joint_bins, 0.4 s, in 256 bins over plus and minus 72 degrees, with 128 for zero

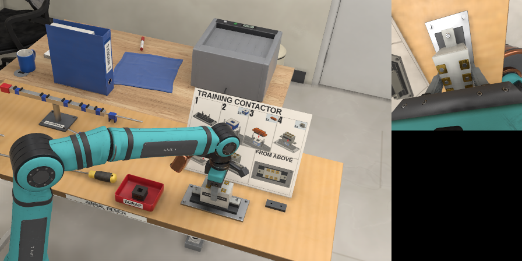R joints 41 6 98 0 76 -137, 552 -430 62, 0 0 -100, -99 -10 0, 56. Camera -531 -771 1230, 72 29 -63, 41 -91 6

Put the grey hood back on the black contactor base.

128 128 128 128 128 128 155
